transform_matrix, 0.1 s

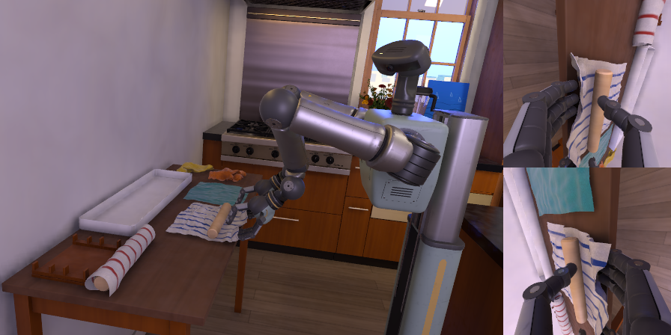R 527 -100 38, 72 0 -69, -69 -1 -72, 31, tips 0 -25 145, 23 22 147, 0 23 147, -23 24 146. L 524 79 39, 73 0 -68, 68 0 73, 28, tips 0 25 145, 23 -23 147, 0 -21 147, -23 -23 147. Base. Camera 355 1157 545, 12 -96 -27, -99 -14 8
right matrix: 0.004 -0.693 0.721 0.527 -1.000 -0.010 -0.004 -0.100 0.010 -0.721 -0.693 0.038; gripper: 0.031; thumb: 0.000 -0.025 0.145; index: 0.023 0.022 0.147; middle: 0.000 0.023 0.147; ring: -0.023 0.024 0.146
left matrix: 0.000 0.684 0.729 0.524 1.000 0.004 -0.004 0.079 -0.006 0.729 -0.684 0.039; gripper: 0.028; thumb: 0.000 0.025 0.145; index: 0.023 -0.023 0.147; middle: 0.000 -0.021 0.147; ring: -0.023 -0.023 0.147
base: 0.000 0.000 0.000

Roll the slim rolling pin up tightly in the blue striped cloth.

right matrix: 0.004 -0.699 0.716 0.526 -1.000 -0.010 -0.005 -0.099 0.011 -0.716 -0.699 0.036; gripper: 0.022; thumb: 0.000 -0.020 0.145; index: 0.023 0.016 0.147; middle: 0.000 0.018 0.147; ring: -0.023 0.020 0.146
left matrix: 0.000 0.691 0.723 0.523 1.000 0.005 -0.006 0.080 -0.008 0.723 -0.691 0.036; gripper: 0.018; thumb: 0.000 0.020 0.145; index: 0.023 -0.018 0.147; middle: 0.000 -0.015 0.147; ring: -0.023 -0.018 0.147
